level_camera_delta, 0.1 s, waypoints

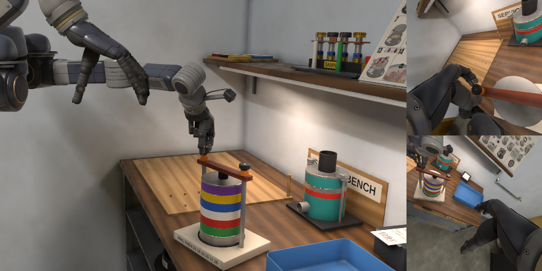R -171 114 758, 0 100 0, 99 0 17, 96, tips 15 -12 123, 21 106 124, 4 106 125, -13 107 122, -28 104 102. L 9 315 1142, 0 100 0, -26 0 -97, 32, tips 15 -23 124, 23 -70 125, 6 -70 125, -10 -40 66, -21 -39 60. Base. Camera 589, 0 24 97, 100 -2 0

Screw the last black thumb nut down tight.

R500500499500500500500t500500500 L500500500500503500495t500496500i500504500m500505500r500500500l500500500 B500500500
